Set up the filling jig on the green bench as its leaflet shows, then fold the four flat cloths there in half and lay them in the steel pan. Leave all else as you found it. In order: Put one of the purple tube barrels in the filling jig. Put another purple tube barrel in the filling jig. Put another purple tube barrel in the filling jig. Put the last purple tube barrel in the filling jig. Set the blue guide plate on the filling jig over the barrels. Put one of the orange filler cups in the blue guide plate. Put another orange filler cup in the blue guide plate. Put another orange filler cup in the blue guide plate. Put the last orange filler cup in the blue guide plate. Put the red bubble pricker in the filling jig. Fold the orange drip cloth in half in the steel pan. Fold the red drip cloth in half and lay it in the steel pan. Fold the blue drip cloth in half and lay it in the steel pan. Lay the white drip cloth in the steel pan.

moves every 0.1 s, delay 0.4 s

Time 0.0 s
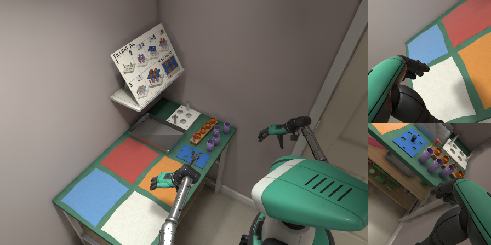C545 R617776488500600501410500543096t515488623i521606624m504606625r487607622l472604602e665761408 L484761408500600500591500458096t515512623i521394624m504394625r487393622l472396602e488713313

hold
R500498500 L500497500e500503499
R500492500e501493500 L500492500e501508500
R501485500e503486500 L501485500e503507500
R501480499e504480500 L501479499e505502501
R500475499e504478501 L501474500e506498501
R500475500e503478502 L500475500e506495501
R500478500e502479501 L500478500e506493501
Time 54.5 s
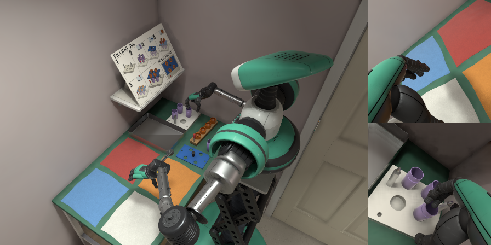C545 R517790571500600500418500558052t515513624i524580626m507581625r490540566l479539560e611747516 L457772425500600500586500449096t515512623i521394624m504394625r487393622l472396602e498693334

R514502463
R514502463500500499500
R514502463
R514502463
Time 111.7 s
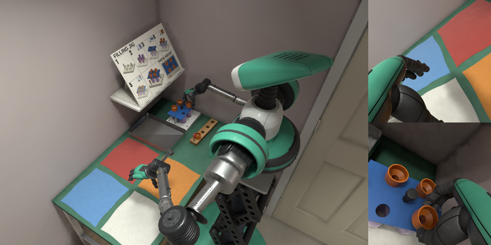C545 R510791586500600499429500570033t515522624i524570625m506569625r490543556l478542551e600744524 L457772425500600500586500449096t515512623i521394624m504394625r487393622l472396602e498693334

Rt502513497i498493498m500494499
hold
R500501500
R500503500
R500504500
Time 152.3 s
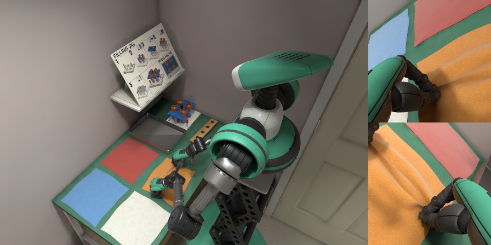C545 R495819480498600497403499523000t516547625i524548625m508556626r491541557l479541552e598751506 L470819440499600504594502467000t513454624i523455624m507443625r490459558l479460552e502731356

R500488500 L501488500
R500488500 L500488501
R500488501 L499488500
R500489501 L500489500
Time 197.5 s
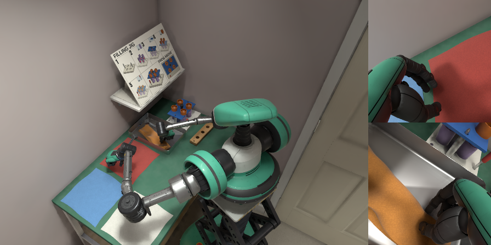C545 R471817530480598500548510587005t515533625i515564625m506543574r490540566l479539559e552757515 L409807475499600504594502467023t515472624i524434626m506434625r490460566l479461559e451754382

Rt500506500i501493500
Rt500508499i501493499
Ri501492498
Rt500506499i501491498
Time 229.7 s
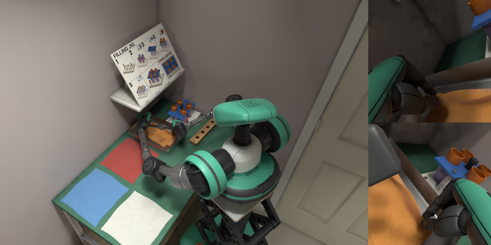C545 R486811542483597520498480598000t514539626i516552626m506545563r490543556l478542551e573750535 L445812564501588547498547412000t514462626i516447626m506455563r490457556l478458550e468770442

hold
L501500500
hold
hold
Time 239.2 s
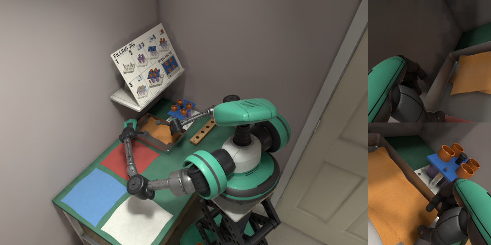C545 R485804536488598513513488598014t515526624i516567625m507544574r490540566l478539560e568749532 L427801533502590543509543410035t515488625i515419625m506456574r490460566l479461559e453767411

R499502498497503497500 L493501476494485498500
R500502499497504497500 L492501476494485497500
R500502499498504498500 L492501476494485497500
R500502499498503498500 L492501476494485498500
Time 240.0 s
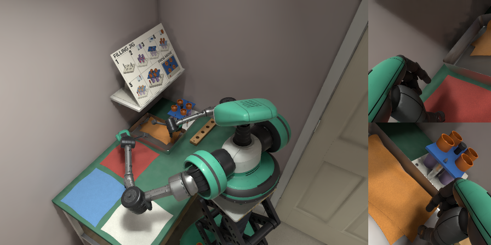C545 R485806534495600508524494597014t515526624i516567625m507544574r490540566l478539560e562750528 L419802510494596527547527416035t515488625i515419625m506456574r490460566l479461559e451762393

R499502499497503498500 L493504476495485497500
R500502499498503497500 L492505475496485496500e499493491
R500502499498504497500 L493505475496485496500e499492492
R500503499498503498500 L493505477496486496500
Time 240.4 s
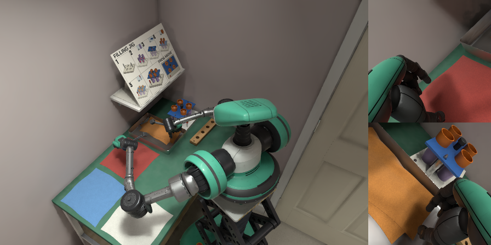C545 R485807534500600505529496596014t515526624i516567625m507544574r490540566l478539560e560750526 L415803499492598518567518428035t515488625i515419625m506456574r490460566l479461559e452760388

R500502499498503498500 L494505480497487496500
R500502499498503498500 L495504482497489497500
R499501499499502498500 L496503484497491498500
R500501500499501499500 L496503487498492498500
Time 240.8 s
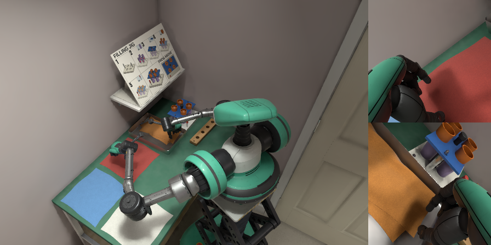C545 R485809533504600501534498594014t515526624i516567625m507544574r490540566l478539560e557751523 L412805487494599510583510445035t515488625i515419625m506456574r490460566l479461559e452757385

R501501500499501499500 L496502489498493498500
R500500500499501499500 L498501492498495499500
L499500495499497499500
R500500500500501500500
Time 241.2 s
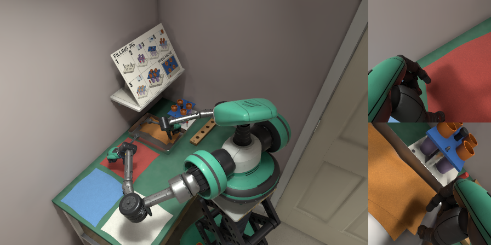C545 R485810532507600498537499593014t515526624i516567625m507544574r490540566l478539560e555751521 L411807479498600506591504459035t515488625i515419625m506456574r490460566l479461559e452756382

hold
L500500500
hold
R500499500t500496500i499503501
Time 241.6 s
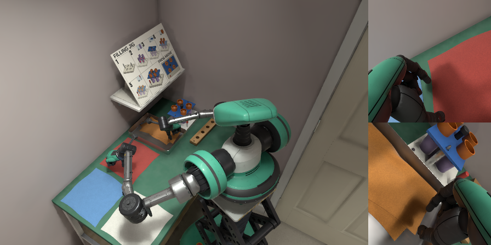C545 R485810532508600496539500592014t515526624i516567625m507544574r490540566l478539560e555751521 L410807475500600504594502467035t515488625i515419625m506456574r490460566l479461559e452756381

R499499500500498500500t500491500i499509501
R499498500500496500500t500486500i500514500
R498498500500494501500t500485500i500515500
R496498500500492501500
R495497500500490501500
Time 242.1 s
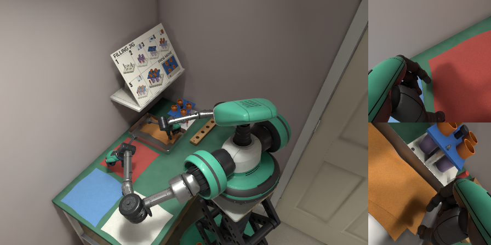C545 R485810532508600496539500592015t515526624i515568625m507544574r490540566l478539560e555752521 L409807475500600504594501467035t515488625i515419625m506456574r490460566l479461559e452756381

R494496500501488501500
R493496500501485502500e506493508
R493496500500484502500
R493496501500484501500
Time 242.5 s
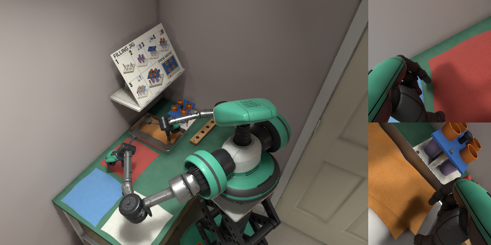C545 R483809532508600497531500595039t515510625i515584626m507544574r490540566l478539560e555751522 L409807475500600504594501467035t515488625i515419625m506456574r490460566l479461559e452756381

R492497500500483501500
R492498500500483502500
R493500501500483502500
R493501501500484502500
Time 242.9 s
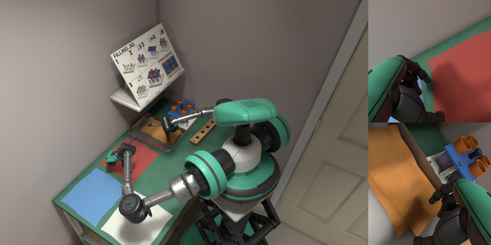C545 R480808532506600499510500599042t515508625i515586626m507544574r490540566l478539560e558749525 L409808475500600504594501467035t515488625i515419625m506456574r490460566l479461559e452756381

R493500501500484502500
R493500501500483502500e509496508
R494501501499483501500e509496507
R494501500499483501500e509498506
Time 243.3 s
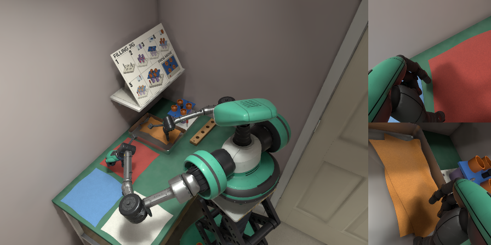C545 R477807533505600501484500599042t515508625i515586626m507544574r490540566l478539560e561748528 L409807475500600504594501467035t515488625i515419625m506456574r490460566l479461559e452756381

R493500501500484502500e509499506
R493501501500484502500e507500505
R493501501499483502500e508500505
R493501501499483502500
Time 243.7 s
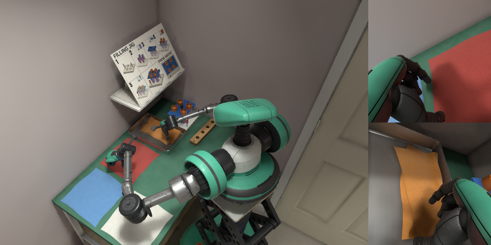C545 R474808533503600501460500592042t515508625i515586626m507544574r490540566l478539560e565747531 L409807475500600504594501467035t515488625i515419625m506456574r490460566l479461559e452756381

R493503501500484502500
R493505501500485501500
R494508501500486501500
R495508502500489501500
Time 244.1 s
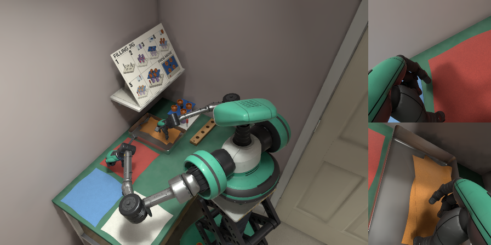C545 R470808533501600501438500579042t515508625i515586626m507544574r490540566l478539560e568746533 L409807475500600504594501467035t515488625i515419625m506456574r490460566l479461559e452756381

R497507502500491501500
R497505501500494501500
R498504500500496500500
hold
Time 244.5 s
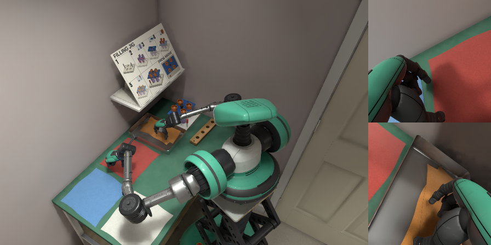C545 R467811534500600501422499562042t515508625i515586626m507544574r490540566l478539560e570747534 L409807475500600504594501467035t515488625i515419625m506456574r490460566l479461559e452756381

hold
hold
R501501500
R501503500
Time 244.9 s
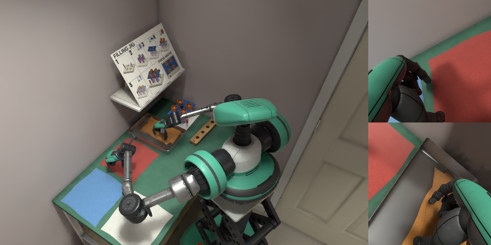C545 R466813534499600501416499554042t515508625i515586626m507544574r490540566l478539560e570749533 L409807475500600503594501467035t515488625i515419625m506456574r490460566l479461559e452756381

R500505500500499501500
R500506499
R500506499
R500506499
R500505500
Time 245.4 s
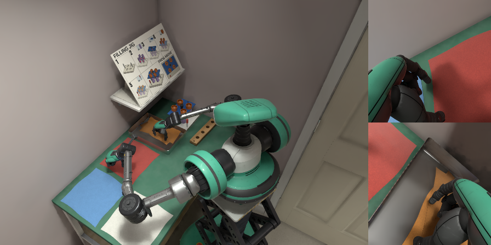C545 R466814534499600501415499553042t515508625i515586626m507544574r490540566l478539560e570749533 L409807475500600504594501467035t515488625i515419625m506456574r490460566l479461559e452756381

R501503500
hold
hold
R500500500
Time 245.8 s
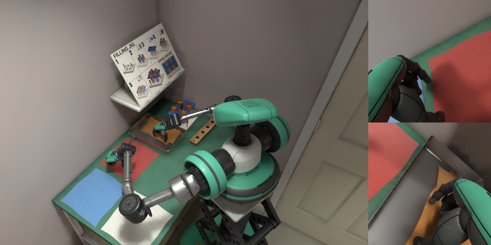C545 R466817534498600501415498552042t515508625i515586626m507544574r490540566l478539560e570751533 L409807475500600504594501467035t515488625i515419625m506456574r490460566l479461559e452756381

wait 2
R500501499501499500500e500497501
R500501498e500497501
R500501497500498500500e500499500
R499501496500497501500
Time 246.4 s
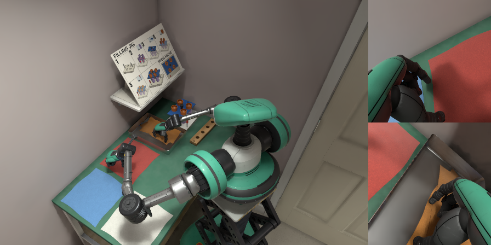C545 R466818534498600501415498552042t515508625i515586626m507544574r490540566l478539560e570751533 L409807475500600504594501467035t515488625i515419625m506456574r490460566l479461559e452756381

R499501495500496501500
R500501494500496500500
R500501494500496500500
R499501494500496500500
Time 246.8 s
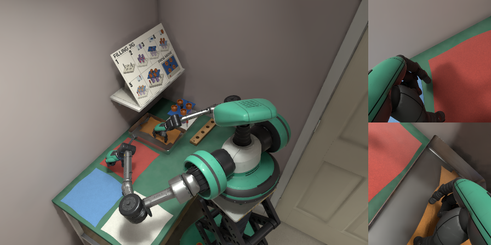C545 R466818533498600501414498550042t515508624i515586626m507544574r490540566l478539560e570750533 L409807475500600504594501467035t515488625i515419625m506456574r490460566l479461559e452756381

R499501494500496500500
R499501494500495501500
R499501494500495501500t501500500
R500501494500496500500
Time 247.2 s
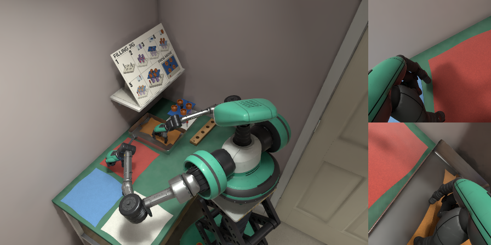C545 R466818531498600501411498545042t514508624i515586626m507544574r490540566l478539560e570750533 L409807475500600504594501467035t515488625i515419625m506456574r490460566l479461559e452756381

R499501494500496500500t502500500
R499501495500497501500
R499501497500498501500
R500501498500498500500
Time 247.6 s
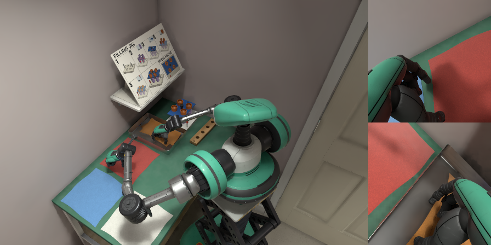C545 R465818528498600501408498539042t514508624i515586626m507544574r490540566l478539560e570750533 L409807475500600504594501467035t515488625i515419625m506456574r490460566l479461559e452756381

hold
hold
R500499500t501496500i500504500
R500497500t501489500i500509500
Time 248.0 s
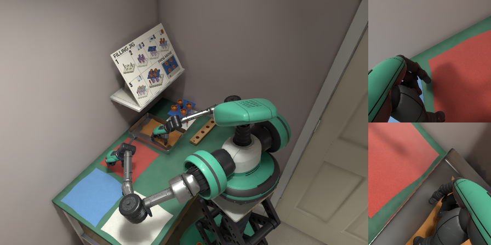C545 R465818526498600501406498535042t515508624i515586626m507544574r490540566l478539560e570750533 L409807475500600504594501467035t515488625i515419625m506456574r490460566l479461559e452756381

R500495501t501482499i500514499
R500492503t499485499
R500491505500501500500t499492499i500508499
R500492507500502500500t499499500
R499494510500503500500
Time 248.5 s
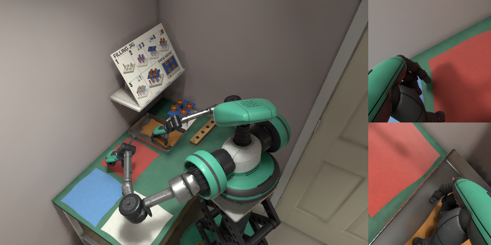C545 R465817526498600501406498534048t516504624i515590626m507544574r490540566l478539560e570750533 L409807475500600503594501467035t515488625i515419625m506456574r490460566l479461559e452756381

R498495512500503500500
R498496512500503500500
R499498512500503500500
R499499513500504500500e497496500
